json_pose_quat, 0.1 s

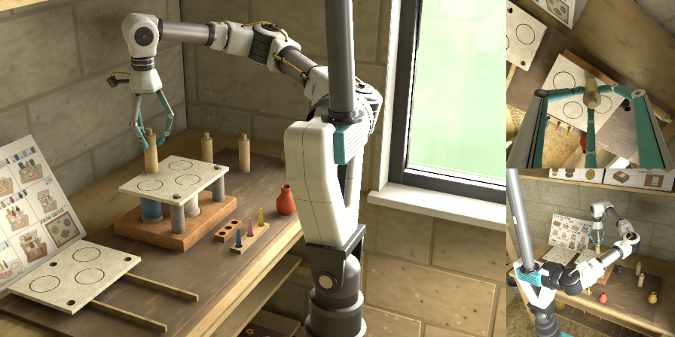R 581 -117 232, 2 -1 -100, 5 -100 1, 28, tips 0 -18 199, 19 12 199, -18 11 199. Base. Camera -429 1189 887, 43 -80 -41, -88 -47 -2
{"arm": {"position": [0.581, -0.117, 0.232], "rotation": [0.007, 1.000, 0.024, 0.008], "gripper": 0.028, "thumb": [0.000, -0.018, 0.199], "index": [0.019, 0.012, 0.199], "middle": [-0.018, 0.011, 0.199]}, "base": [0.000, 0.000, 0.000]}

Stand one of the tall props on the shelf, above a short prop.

{"arm": {"position": [0.581, -0.117, 0.229], "gripper": 0.014, "thumb": [0.000, -0.005, 0.195], "index": [0.002, 0.002, 0.193], "middle": [0.000, 0.001, 0.192]}}
